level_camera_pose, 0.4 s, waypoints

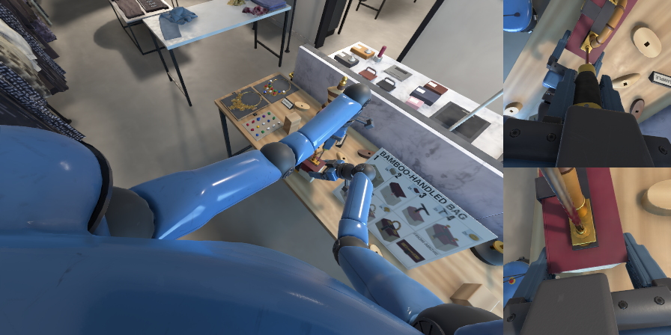R 319 777 443, -49 72 50, 72 0 69, 83. L 309 591 456, -1 100 1, 43 0 90, 31. Base. Head 18 60. Camera 1719, 0 87 50, 100 0 0
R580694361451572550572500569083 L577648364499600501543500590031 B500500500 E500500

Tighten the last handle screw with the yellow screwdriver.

R580694361451572549571500570078 L577649364499600500597500523000 B500499500 E499500
